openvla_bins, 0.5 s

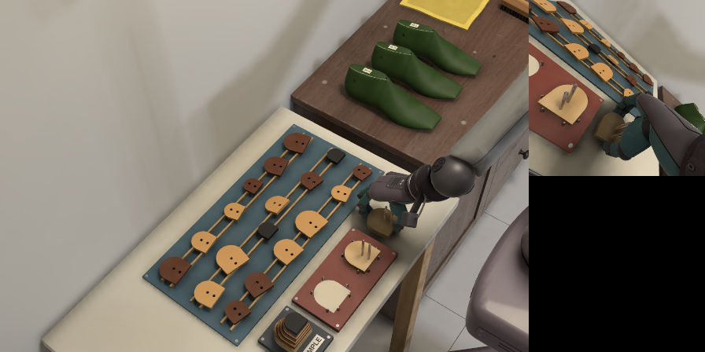R 243 88 1440, 5 62 79, -82 -43 38, 54, tips 15 12 125, 24 81 125, 6 81 125, -10 40 60, -21 40 54. Base. Camera 1211, -6 -62 -78

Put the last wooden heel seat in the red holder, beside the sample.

57 138 92 130 131 131 104 128 128 128 128 128 128 128 128 128 127 129 126 127 129 126 128 128 128
